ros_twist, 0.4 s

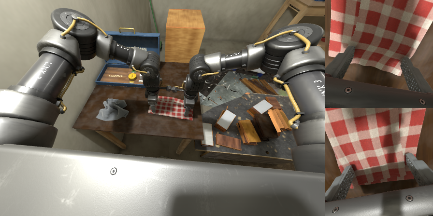R 484 -105 28, 1 0 -100, 100 -1 1, 92. L 490 86 28, 0 0 -100, -100 1 0, 82. Head 5 58. Camera 118 6 589, 53 5 -85, 9 -100 0

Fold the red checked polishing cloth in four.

right_twist: {linear: {x: 0.009, y: -0.022, z: 0.002}, angular: {x: 0.00, y: 0.01, z: 0.00}}
right_gripper: {position: 0.040}
left_twist: {linear: {x: 0.022, y: 0.016, z: 0.002}, angular: {x: 0.01, y: 0.01, z: 0.00}}
left_gripper: {position: 0.040}
head: {pan: 0.00, tilt: 0.00}
